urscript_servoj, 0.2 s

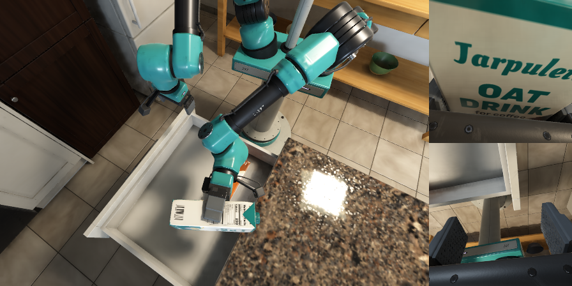R joints -7 32 97 -20 64 26, 606 -262 1005, -15 1 -99, -12 -99 0, 94. L joints -23 64 66 41 -54 37, 887 0 1023, 98 18 3, -2 -6 100, 90. Camera 931 27 1549, -39 -19 -90, -41 91 -1
servoj([-0.1268, 0.5591, 1.6988, -0.3468, 1.1091, 0.4609]) # right
rq_move(0) # right
servoj([-0.4012, 1.1179, 1.1514, 0.7183, -0.9410, 0.6399]) # left
rq_move(10) # left

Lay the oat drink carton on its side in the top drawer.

servoj([-0.4355, 1.1356, 1.0518, 0.9914, -0.9386, 0.6080]) # left
rq_move(27) # left
